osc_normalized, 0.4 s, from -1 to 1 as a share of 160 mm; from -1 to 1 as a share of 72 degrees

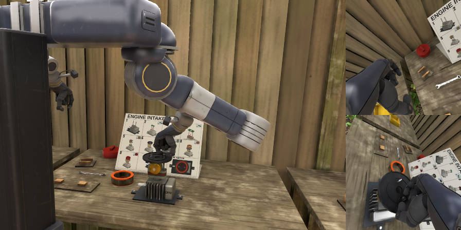R 465 -62 171, 0 -1 -100, 27 96 -1, 9, tips 18 29 106, 18 65 107, 6 43 74, -10 40 66, -22 39 59. L 433 426 312, 0 0 -100, -94 -34 0, 33, tips 15 -14 109, 15 -80 110, 6 -43 74, -10 -41 66, -22 -40 59. Base. Camera -460 -522 533, 89 41 -18, 43 -90 3

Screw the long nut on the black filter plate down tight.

[-0.005, 0.017, 0.002, -0.002, -0.002, 0.592, 0.80, 0.000, 0.000, 0.000, 0.000, 0.000, 0.000, 0.000, 0.000, 0.000, 0.000, 0.000, 0.000, 0.000, 0.000, 0.000, 0.000, 0.000, 0.000, 0.000, 0.000, 0.000, 0.31, 0.000, 0.000, 0.000, 0.000, 0.000, 0.000, 0.000, 0.000, 0.000, 0.000, 0.000, 0.000, 0.000, 0.000, 0.000, 0.000, 0.000, 0.000]
